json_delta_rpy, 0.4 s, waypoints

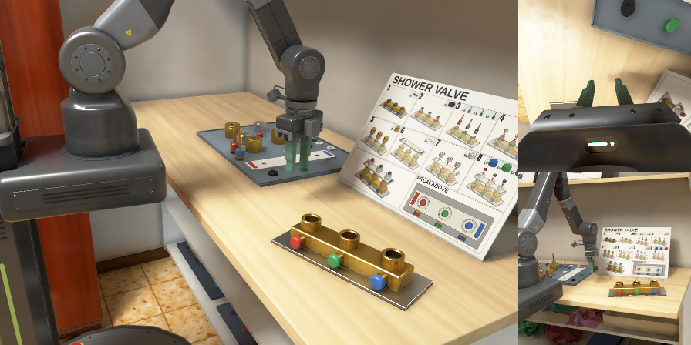R 471 -89 884, 0 0 -100, 90 44 0, 37. Base. Camera 53 -951 1258, 33 86 -38, 94 -34 2

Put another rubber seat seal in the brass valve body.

{"arm": {"position": {"x": -4.8, "y": 129.4, "z": -14.0}, "rotation": {"roll": 0.2, "pitch": 0.0, "yaw": 0.5}}, "base": {"forward": 0.1, "left": 0.1, "turn_left": 0.0}}
